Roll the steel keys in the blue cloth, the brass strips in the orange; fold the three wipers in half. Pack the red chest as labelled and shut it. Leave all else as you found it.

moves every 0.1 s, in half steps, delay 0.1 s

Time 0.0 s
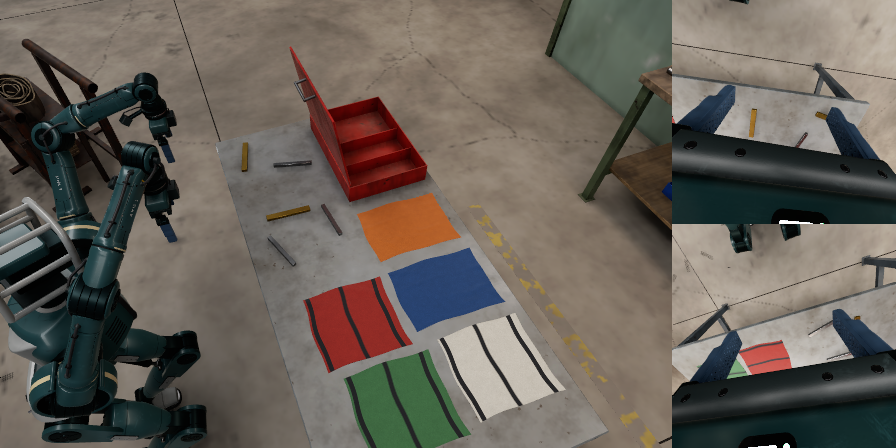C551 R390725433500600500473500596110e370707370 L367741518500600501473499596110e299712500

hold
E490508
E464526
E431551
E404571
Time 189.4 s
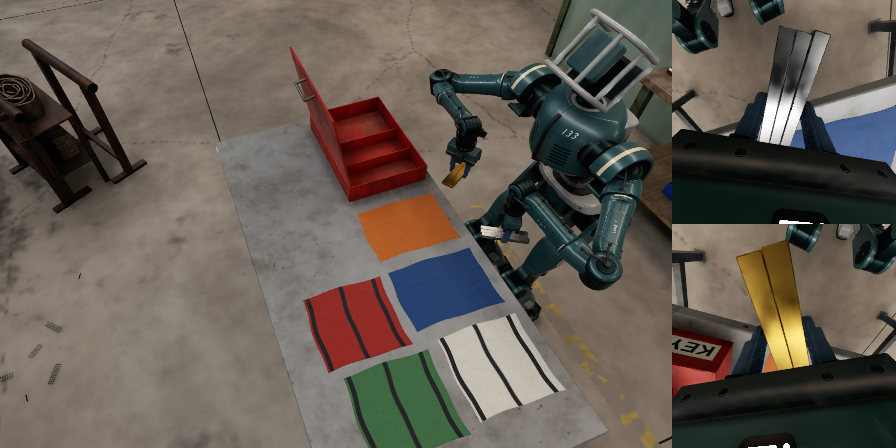C551 R604811550500600500577500436043e594766623 L629811477500600500480500402041e667767414

B501506500
B501504500
B500503500
hold
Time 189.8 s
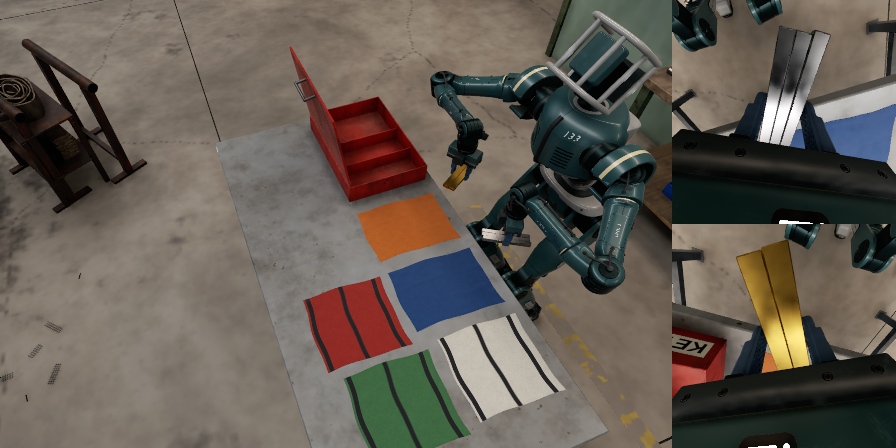C551 R605811547500600500577500436043e594766621 L629811475500600500480500402041e667767412

B500502500
B501506500
B502511500
B502513500
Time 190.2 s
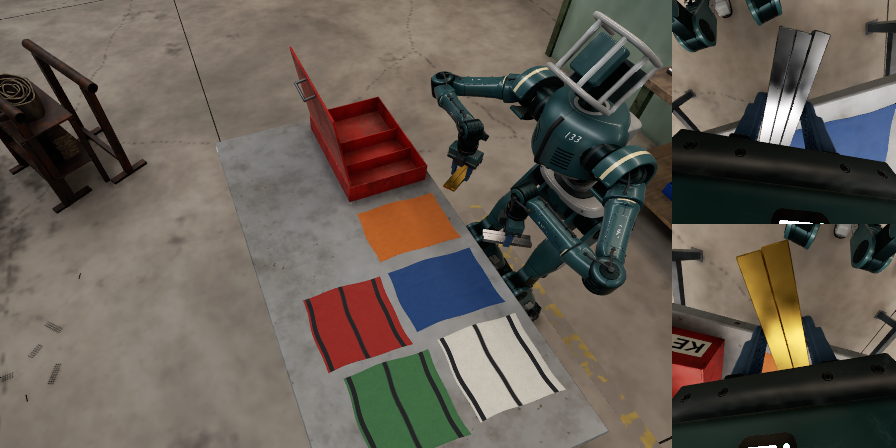C551 R605811545500600500577500436043e595766619 L630811472500600500480500402041e668768409

B501511500
B500507500
hold
B501501500
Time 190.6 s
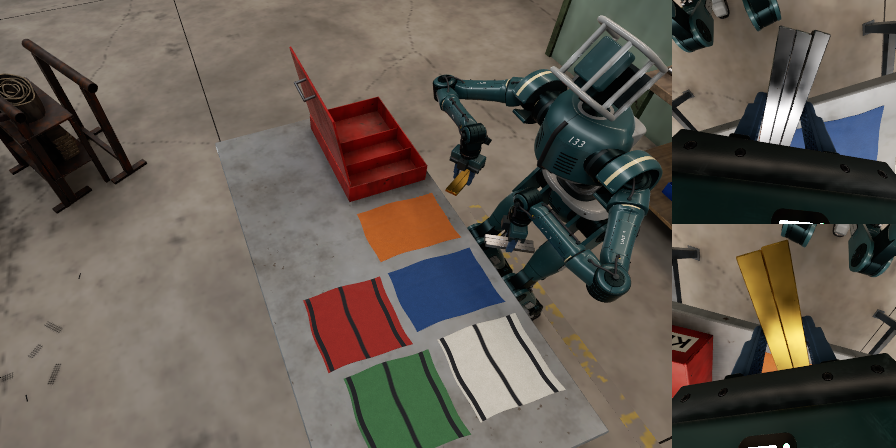C551 R606811541500600500577500436043e596766615 L631811469500600500480500402041e669767406

B502502500
B503503500
B503505500
B504506500
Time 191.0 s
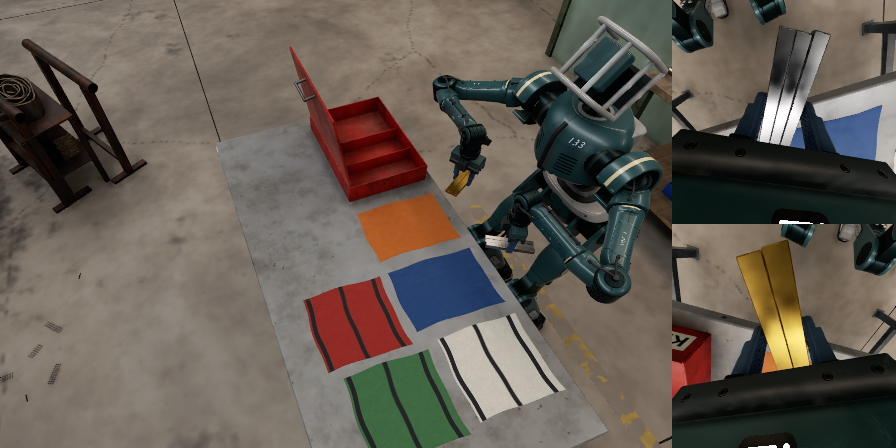C551 R606811540500600500577500436043e595766614 L630811467500600500480500402041e668767404

B504507500
B505508500
B505508500
B505508500
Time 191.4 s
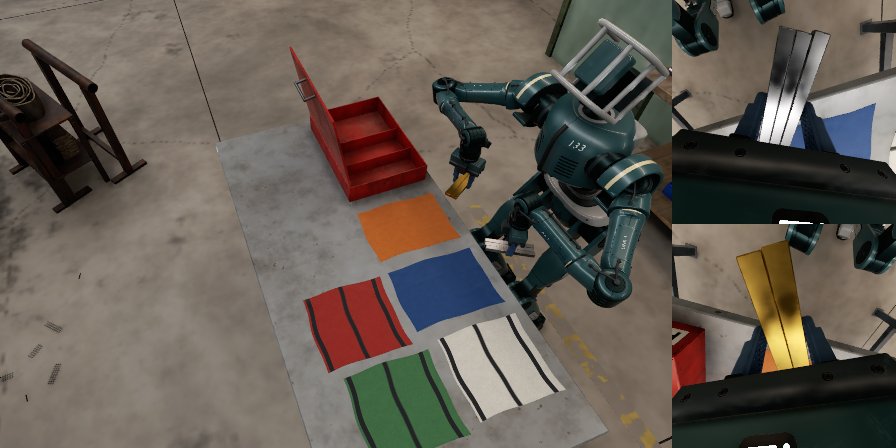C551 R605811536500600500577500436043e594766610 L630811464500600500480500402041e667767400

B505508500
B505509500
B505508500
B505507500
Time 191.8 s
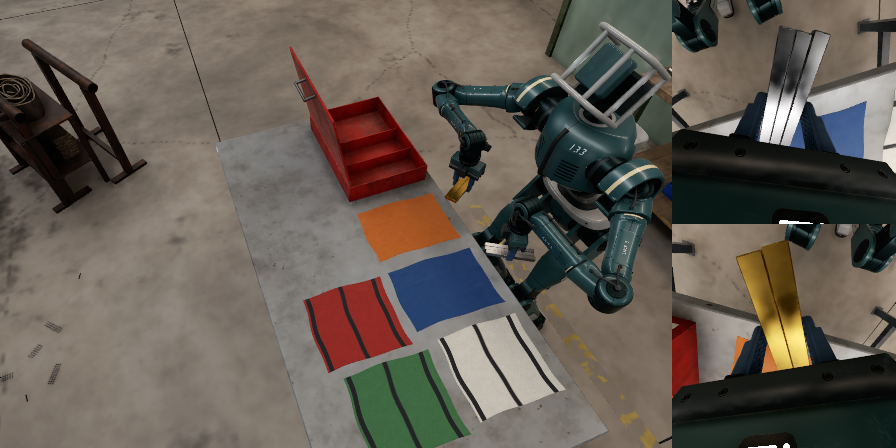C551 R604811532500600500577500436043e593766606 L629811459500600500480500402041e666767396

B504506500
B504506500
B503504500
B502503500
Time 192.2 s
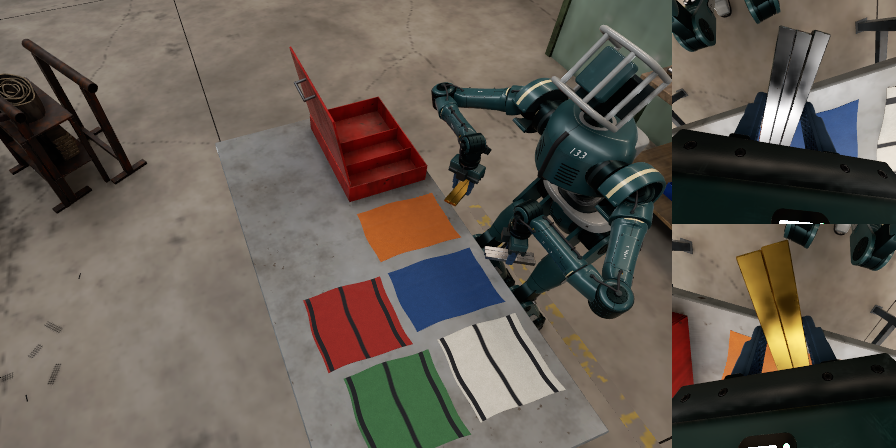C551 R603811529500600500577500436043e592766603 L628811457500600500480500402041e666767393

hold
hold
B501501500
B502503500
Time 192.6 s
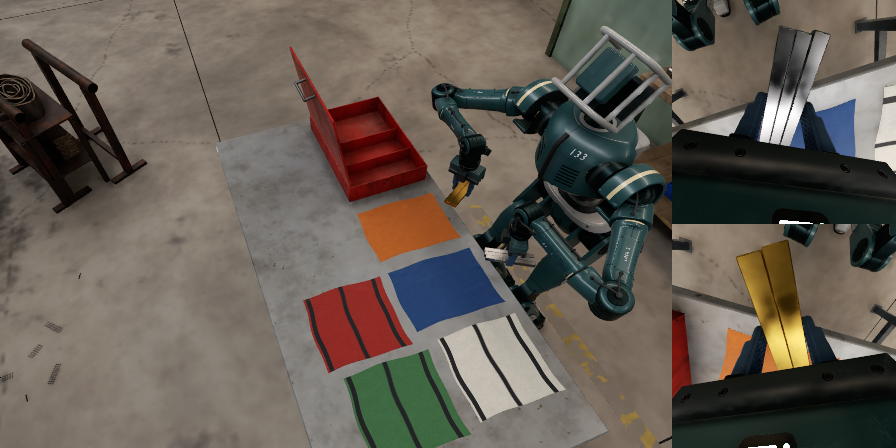C551 R603811528500600500577500436043e592766602 L628811456500600500480500402041e666767393

B502504500
B503505500
B504506500
B505507500
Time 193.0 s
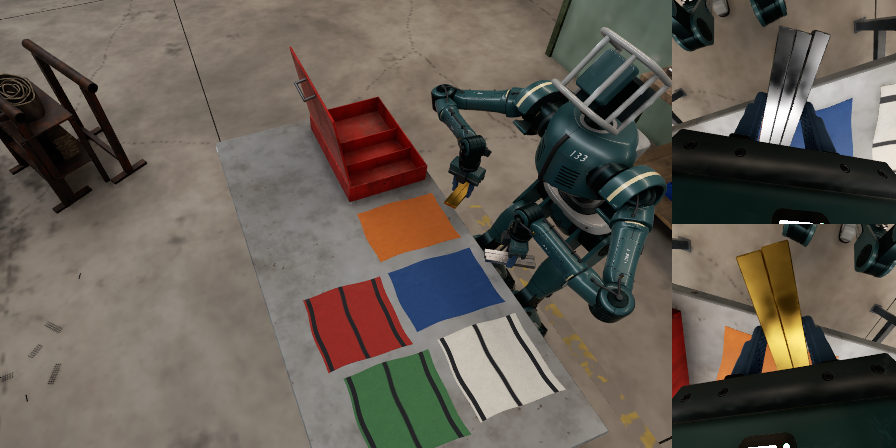C551 R603811526500600500577500436043e592766600 L627811454500600500480500402041e665767390

B505508500
B505508500
B505508500
B505508500
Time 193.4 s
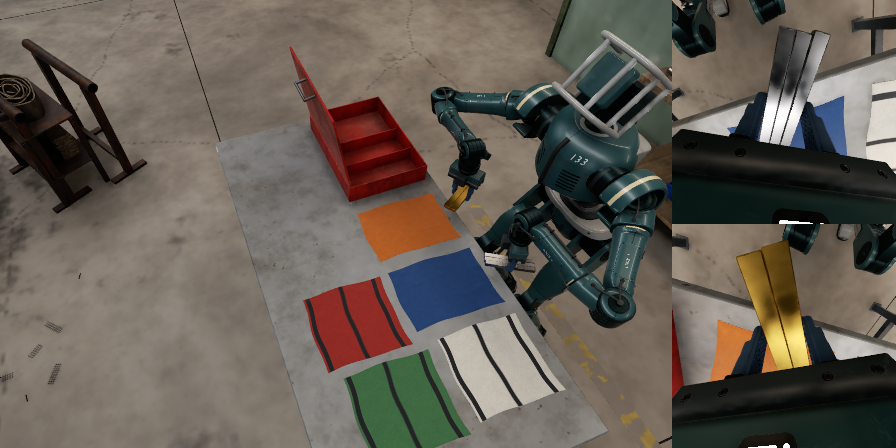C551 R602811522500600500577500436043e591766596 L626811450500600500480500402041e664767386

B505509500
B505508500
B505507500
B504506500
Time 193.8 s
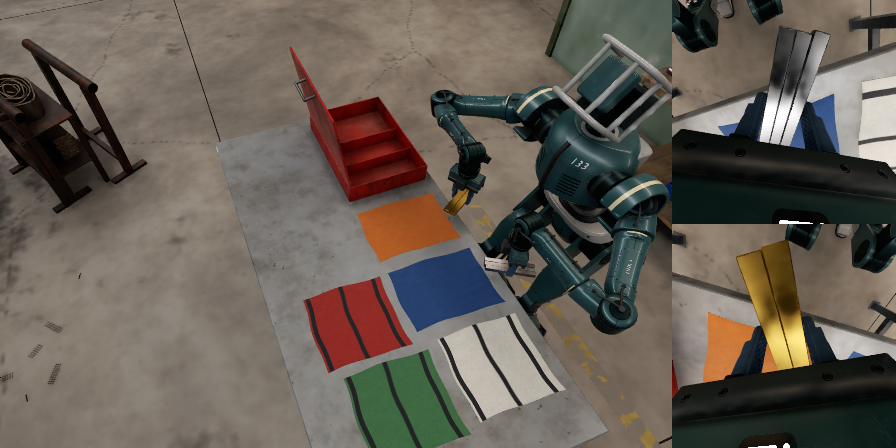C551 R601811518500600500577500436043e590766592 L625811446500600500480500402041e663767382

B503505500
B503504500
B502503500
hold
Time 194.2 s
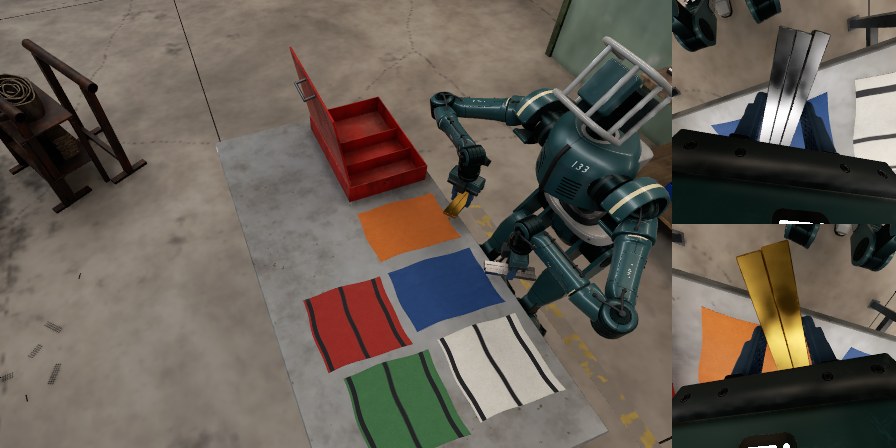C551 R600811515500600500577500436043e589766589 L625811443500600500480500402041e663767380

hold
B501501500
B502503500
B503505500
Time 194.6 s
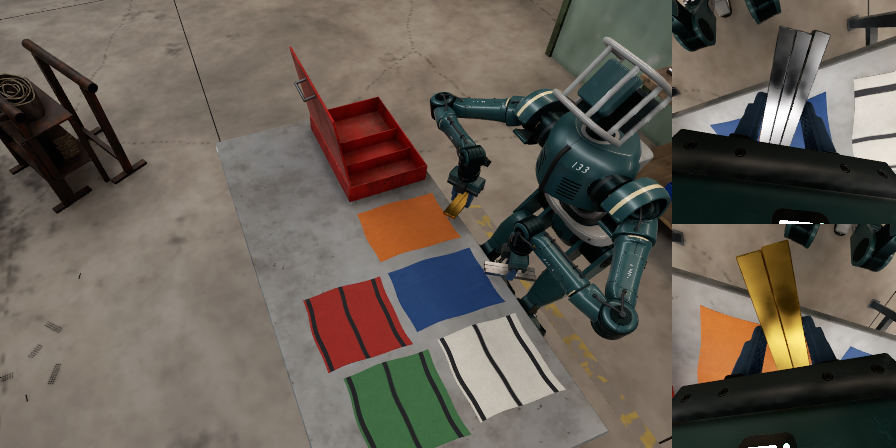C551 R600811515500600500577500436043e589766589 L625811443500600500480500402041e662767379

B503506500
B504506500
B505507500
B505508500
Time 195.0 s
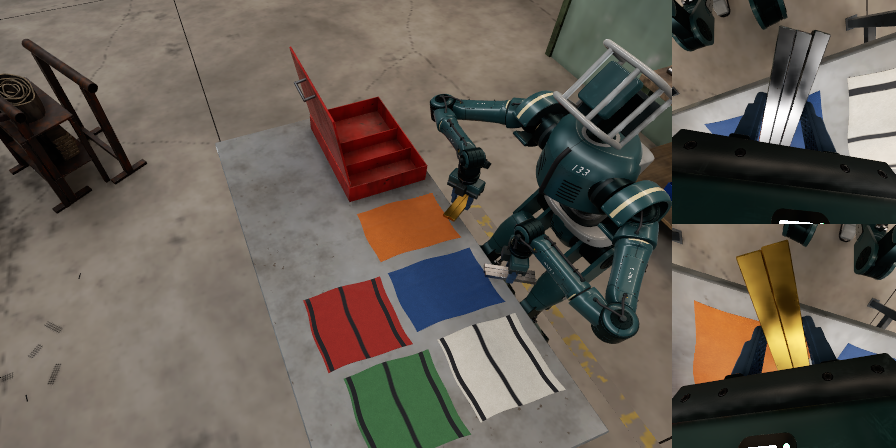C551 R599811512500600500577500436043e588766586 L624811440500600500480500402041e662767376

B505508500
B505508500
B505508500
B505508500
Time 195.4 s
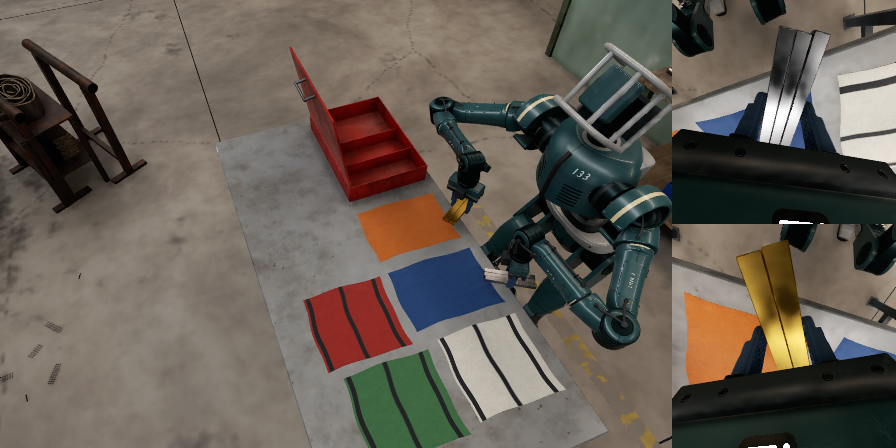C551 R598811508500600500577500436043e588766581 L623811436500600500480500402041e661767372

B505508500
B505507500
B504506500
B503505500
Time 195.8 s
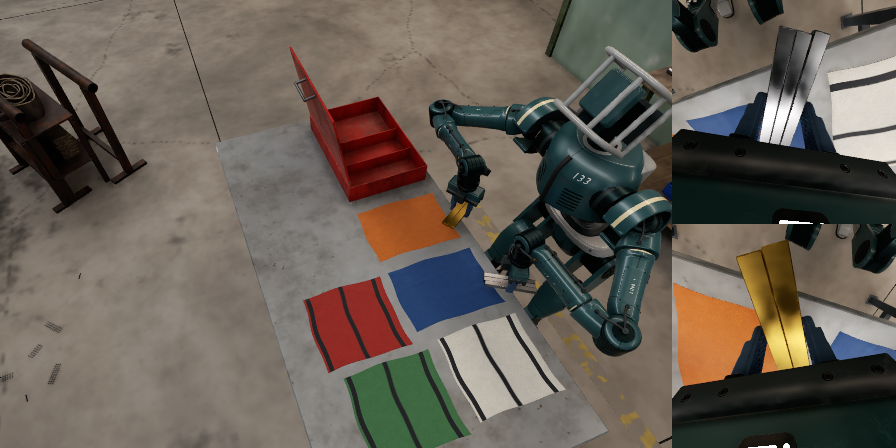C551 R597811504500600500577500436043e587766578 L622811432500600500480500402041e660767368

B502504500
B502503500
hold
hold
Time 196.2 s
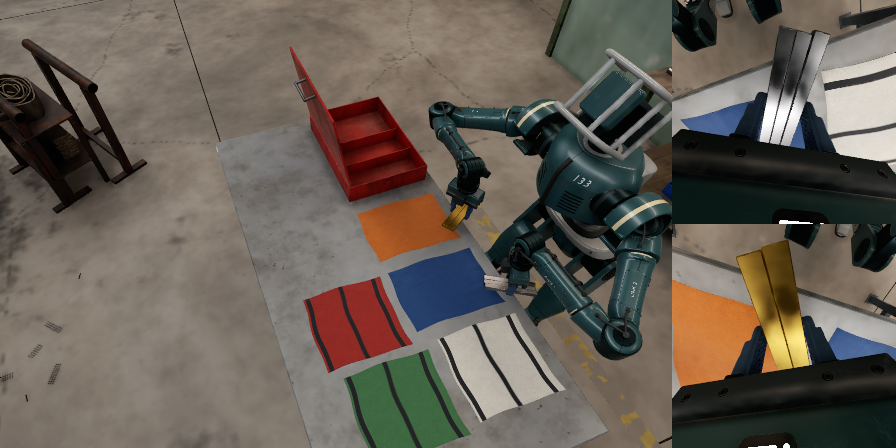C551 R597811502500600500577500436043e586766576 L622811430500600500480500402041e659767367

B501501500
B502503500
B503505500
B503506500
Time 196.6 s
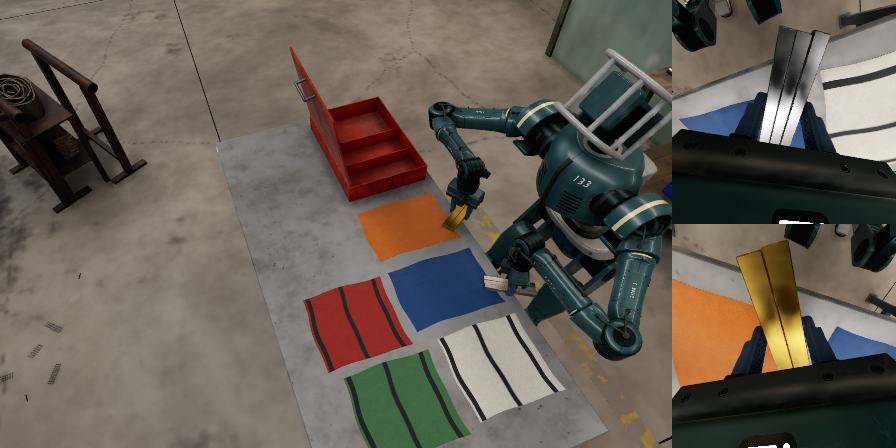C551 R597811501500600500577500436043e586766575 L621811429500600500480500402041e659767365

B504506500
B505507500
B505508500
B505508500
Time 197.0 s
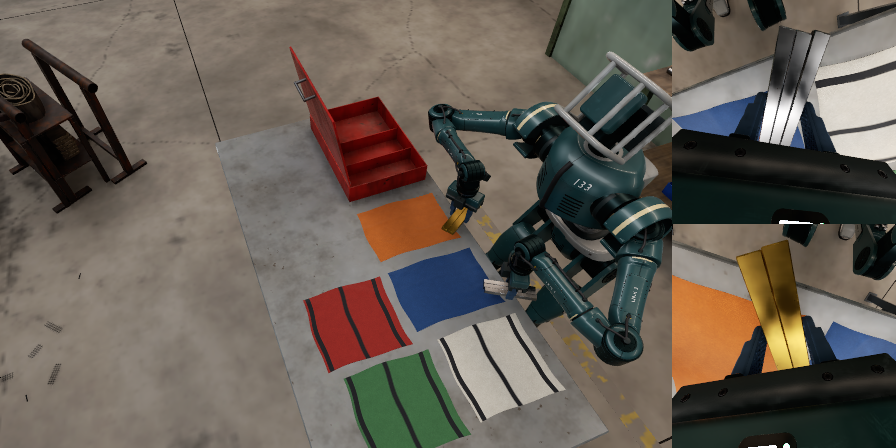C551 R596811497500600500577500436043e585766571 L620811425500600500480500402041e658767362

B505508500
B505508499
B505508499
B505508500
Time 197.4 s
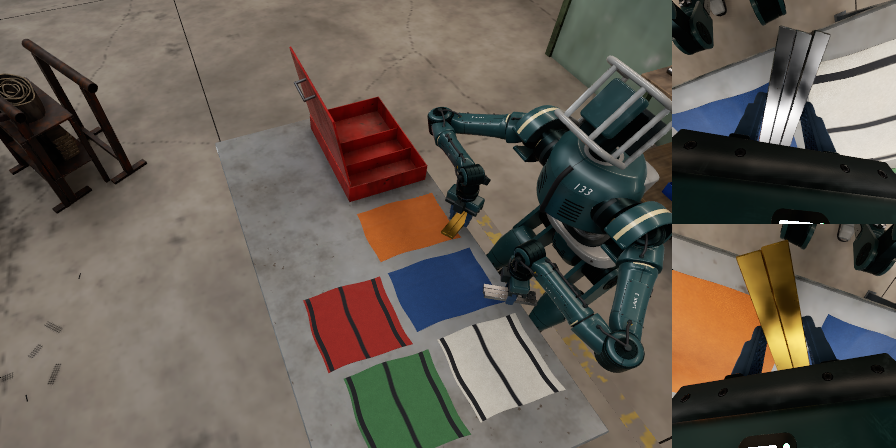C551 R595811493500600500577500436043e584766567 L619811421500600500479500402041e657767358

B505507501
B504506500
B503505500
B502504500
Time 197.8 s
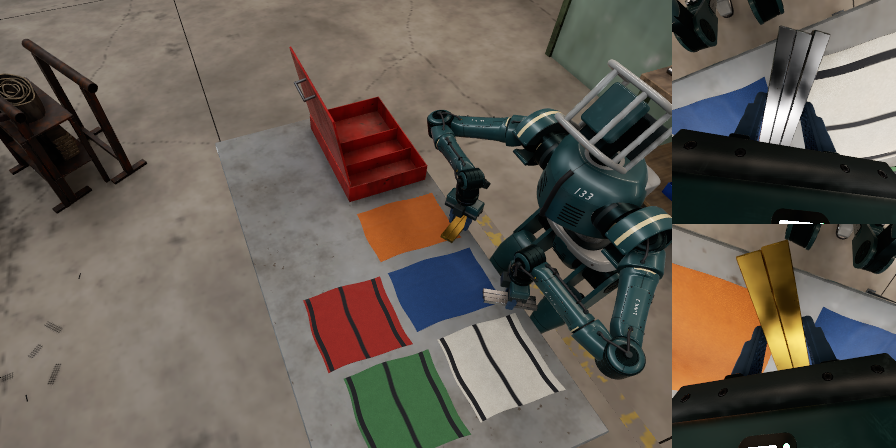C551 R594811490500600500577500436043e583766564 L619811418500600500479500402041e657767354

hold
hold
B501501500
B502503500
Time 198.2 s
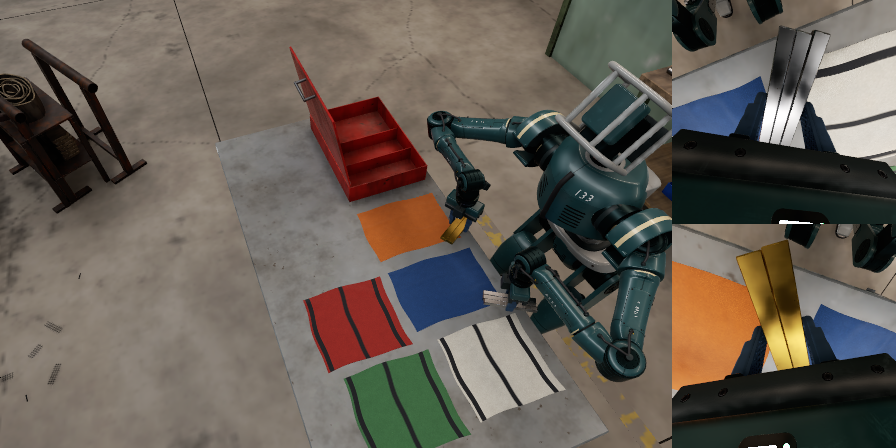C551 R594811489500600500577500436043e583766563 L619811417500600500479500402041e656767354

B503505500
B504506500
B505507500
B505507500
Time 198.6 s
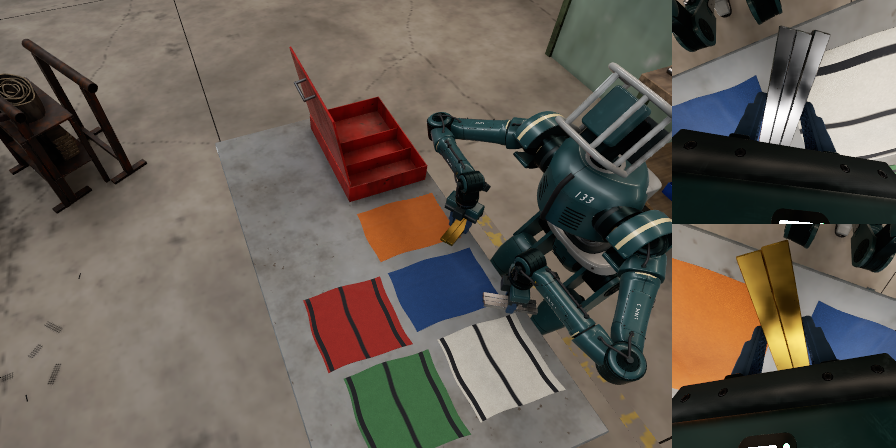C551 R593811486500600500577500436043e583766560 L618811414500600500479500402041e656767351

B505508500
B505508500
B504507500
B503506500
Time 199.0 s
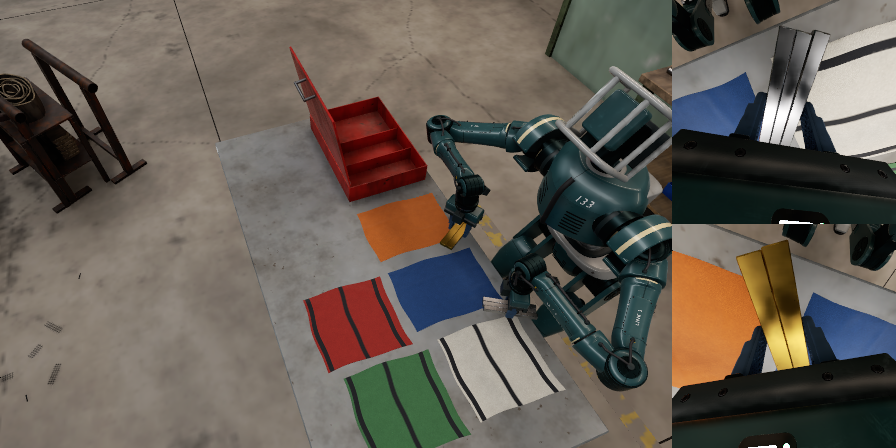C551 R592811483500600500577500436043e582766557 L617811410500600500479500402041e655767347

B503504500
B502503500
hold
hold
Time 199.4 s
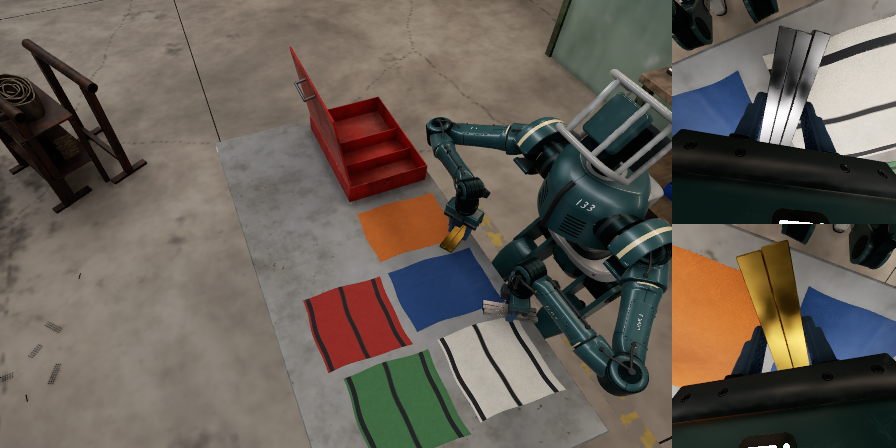C551 R592811481500600500577500436043e581766555 L616811408500600500479500402041e654767345

hold
hold
hold
R500500500 L500500500
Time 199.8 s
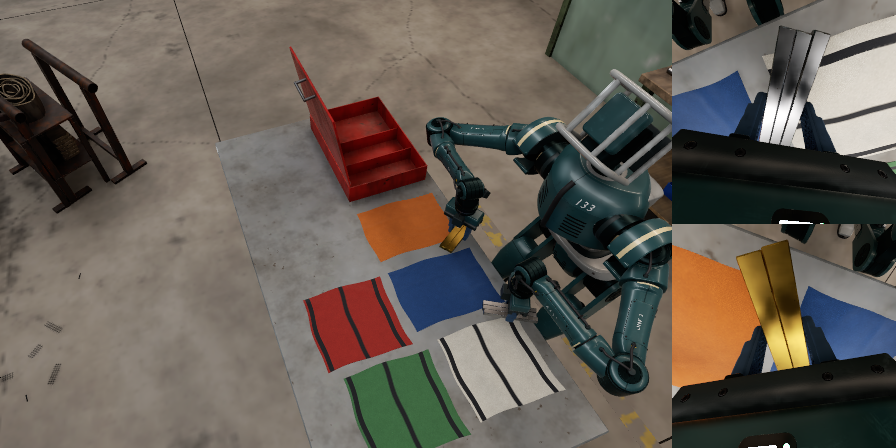C551 R592811481500600500577500436043e581766555 L617811409500600500479500402041e654767345

hold
hold
R502494501 L502494501
hold
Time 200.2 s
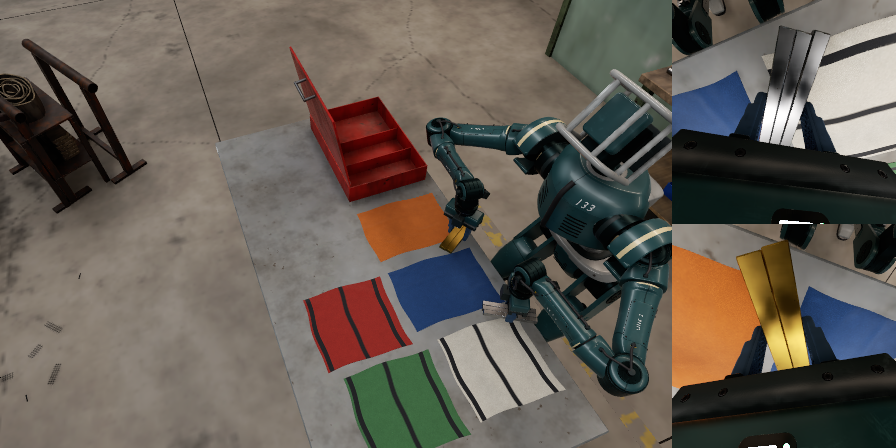C551 R592811481500600500577500436043e582766555 L617812409500600500479500402041e655768345

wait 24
E500495
E500482
E500470
E500471
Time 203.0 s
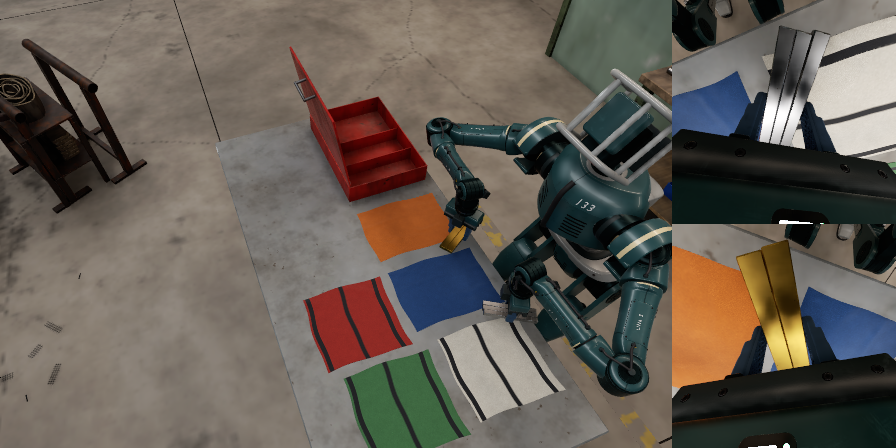C551 R592811481500600500577500436043e582766555 L617812409500600500479500402041e655768345

hold
hold
hold
hold
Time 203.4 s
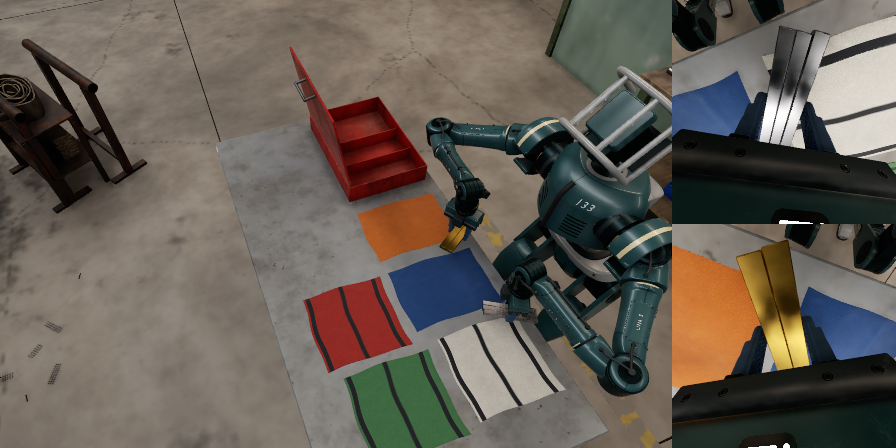C551 R592811481500600500577500436043e582766555 L617812409500600500479500402041e655768345

hold
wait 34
R483496519500486500500 L482496526500514500500
R465496538500472500500 L463496550500528500500
R458498547500466500500 L458496559500534500500
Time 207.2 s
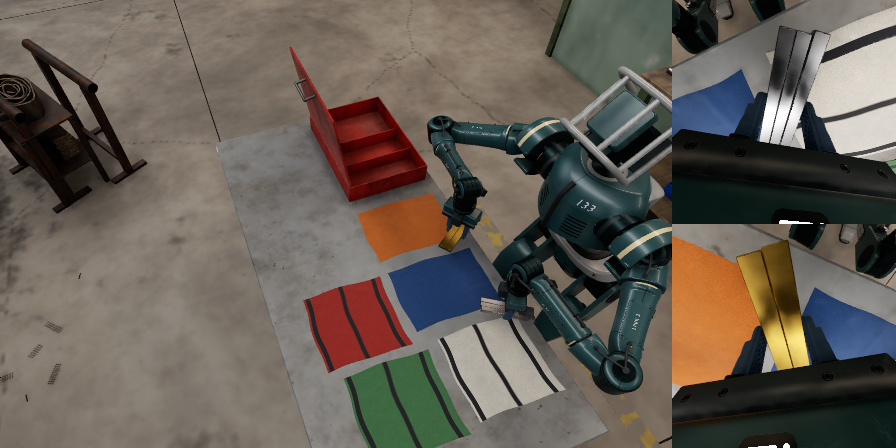C551 R588811485500600500583500445043e584765560 L613812414501600500469500405041e648769349

R461498543500466500500 L461498556500534500500
R465496538500468500500 L463498550499532502500
R468498537500468500500 L466498547501532503500
R468500535500466500500 L467498545502534501500
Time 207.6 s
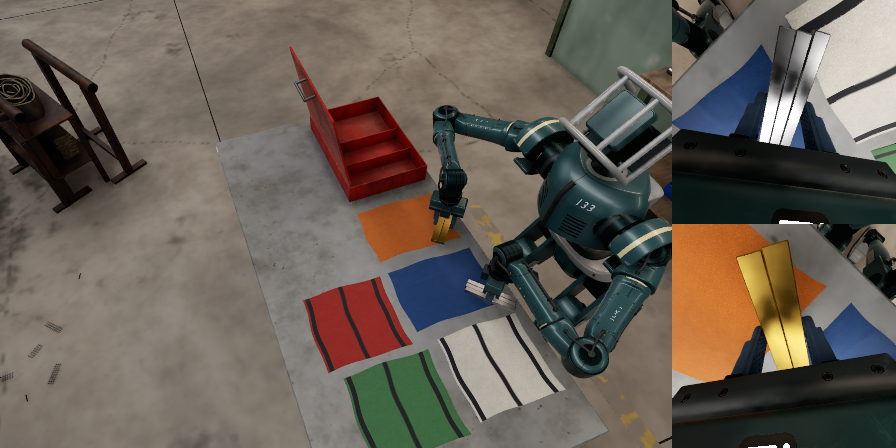C551 R579812495501600500596499471043e589762569 L603812427500600500443500418041e636770359

R471498532500466500500 L470498542500534500500
R472498530500466500500 L471500539499532502500
R475500529499468502500 L474500537501532503500
R479502524501468503500 L475500534502534501500
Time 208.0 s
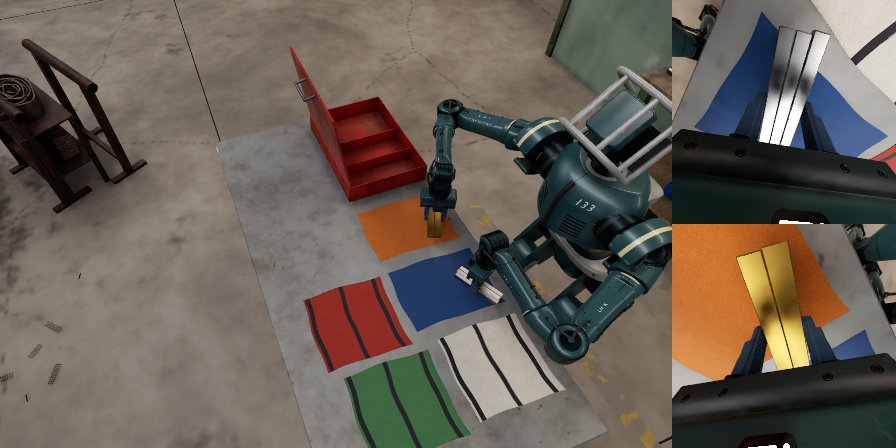C551 R574813501500600500600500493043e593761574 L598813434500600500426500432041e628769367

R479502522502466501500 L478502531500534500500
R483502519500466500500 L480502527500532500500
R485502518500468500500 L483502524500532500500
R488504515500468500500 L484504520501532503500
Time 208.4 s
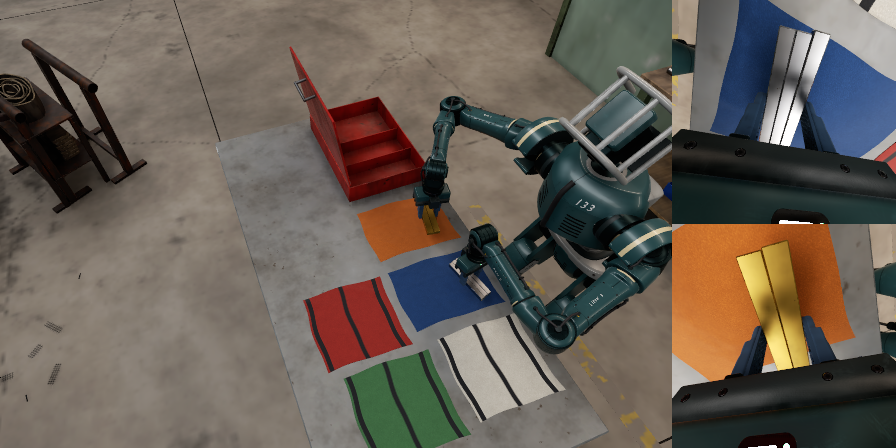C551 R569815505500600500598500519043e595760576 L593815440501600500412500453041e624769373

R489506513500470500500 L488506517501530503500
R492510512500480500500 L489510513500518500500
R493516508 L492518512
R495526507 L492526510
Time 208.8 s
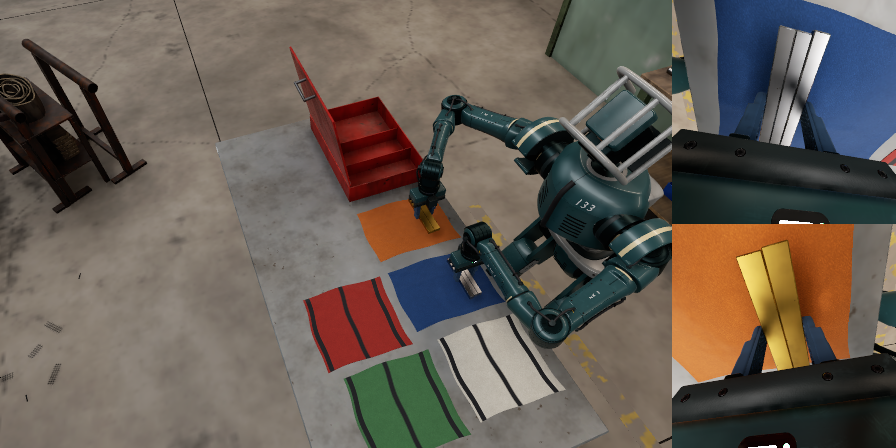C551 R567818508500600500594500533043e597761577 L590818444500600500406500467041e622770377

R497528503 L495528507
R499516502 L499516504
hold
hold
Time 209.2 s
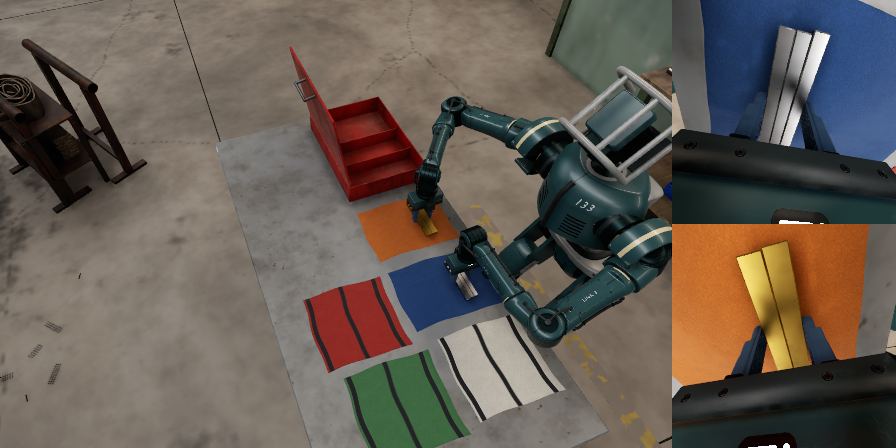C551 R567823508500600500594500533043e597762577 L589823445500600500406500466041e622772378

L500494500
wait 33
R498502499 L500502500
R498510499 L498508499
R498510499 L497510501
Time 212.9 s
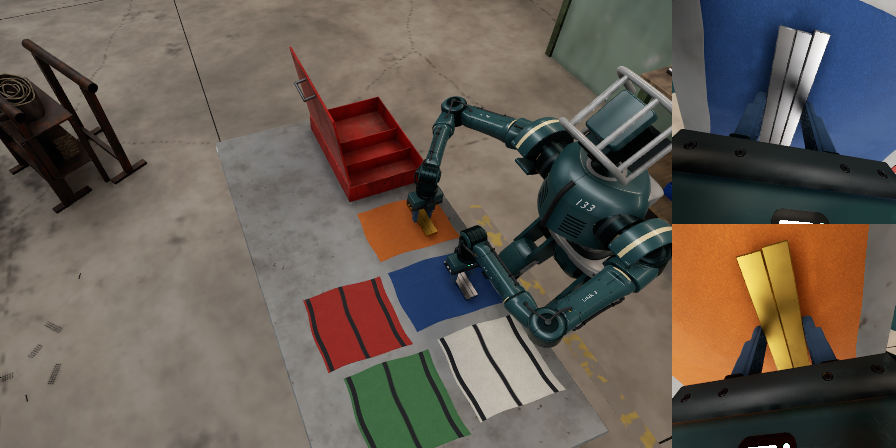C551 R566824508500600500594500533043e597762577 L589824445500600500406500467041e622773378

R498506499 L497508501
R500504500 L500504500
R500502500 L503502499
R500500500 L503500499
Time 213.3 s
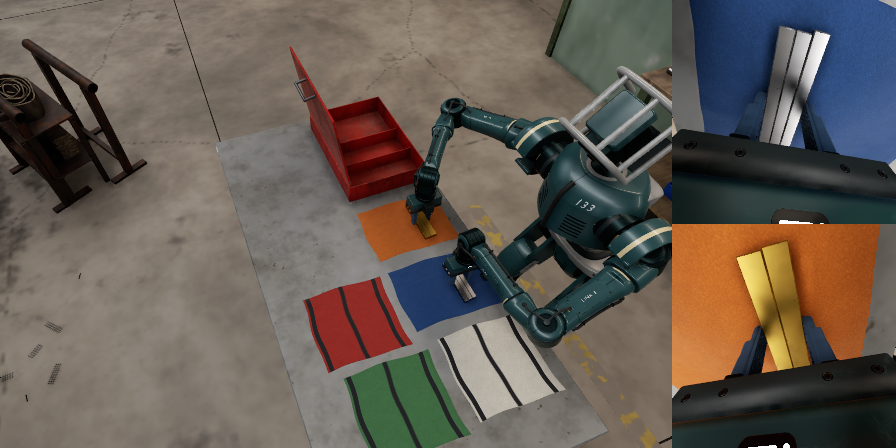C551 R566826508500600500594500533043e597763577 L589826445500600500406500467041e622774378

L500498500
hold
R502496501
hold
hold
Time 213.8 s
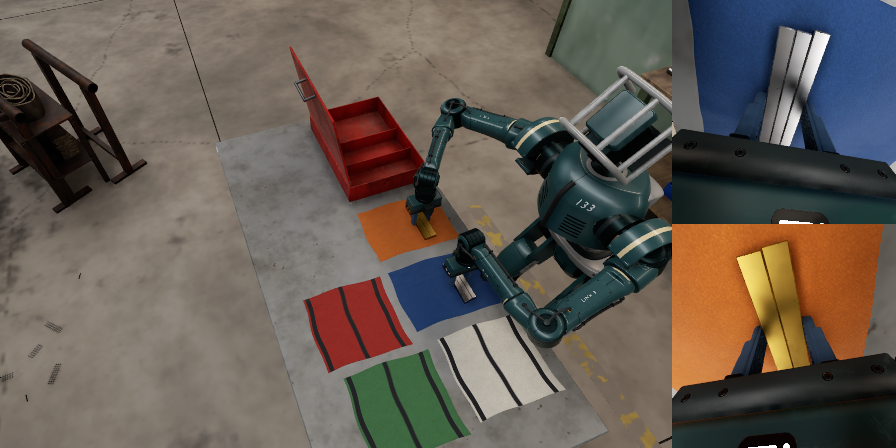C551 R566827508500600500594500533043e597763577 L589827445500600500406500466041e622774378

hold
hold
R502494501
R502492501
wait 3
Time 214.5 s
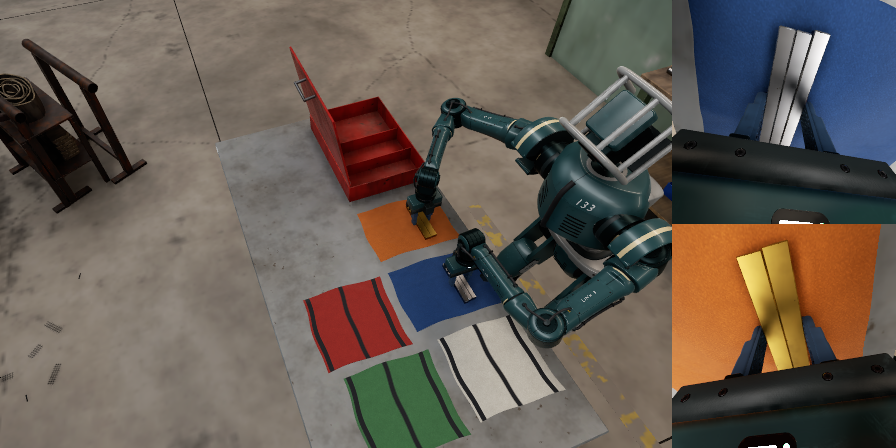C551 R566826508500600500594500533043e597763577 L589827445500600500406500466041e622774378

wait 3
R500496500500500500510 L502498501500500500511
hold
L500500500
hold
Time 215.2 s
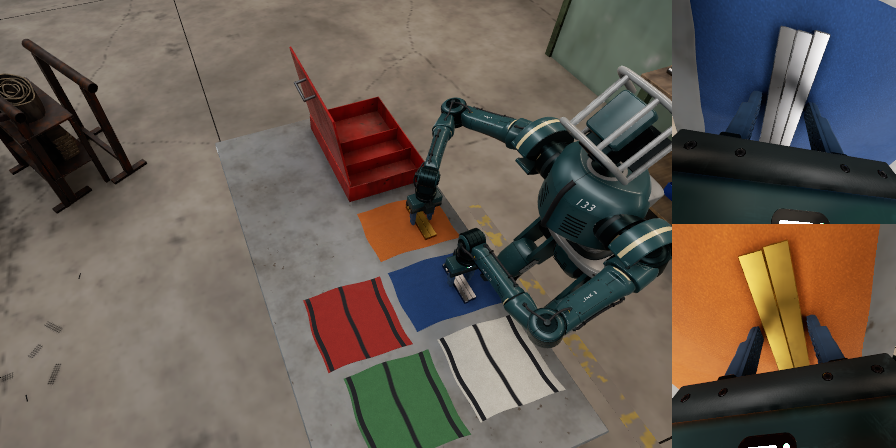C551 R566826508500600500594500533053e597763577 L589826445500600500406500466052e622774378

hold
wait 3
R500502500 L502500501
R500504500
hold
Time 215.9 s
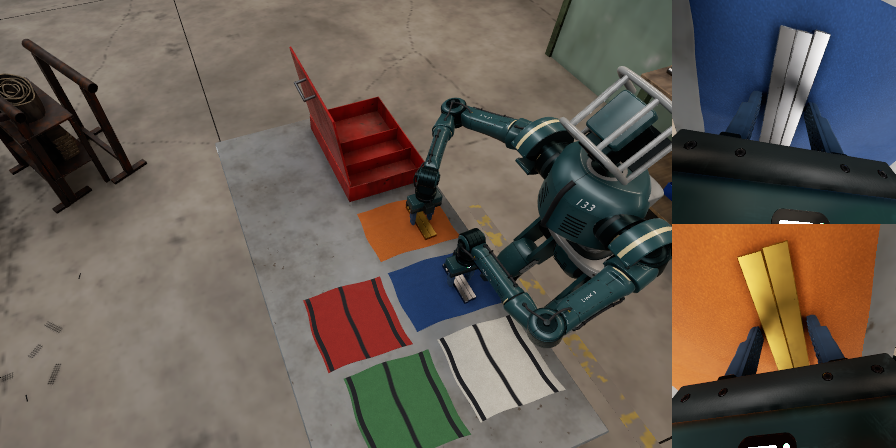C551 R566827508500600500594500533053e597763577 L589826445500600500406500467052e622774378

hold
R500480500 L500480500e494482498
R500460500 L500462500
R500460500e499480504 L500460500
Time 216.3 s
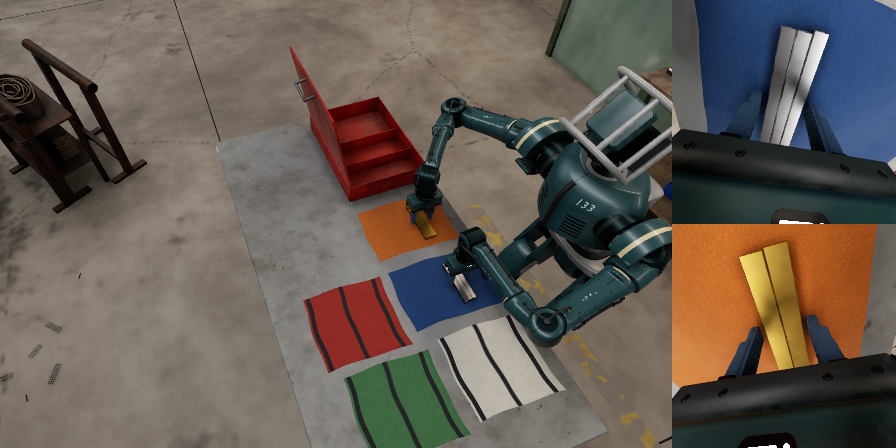C551 R566821508500600500594500533053e597762577 L589821445500600500406500466052e622771378

R501470498500500500497 L501470498500500500497
R508482490 L505482498
R519492477500500500497 L513492494500500500497
R532496458 L521494488
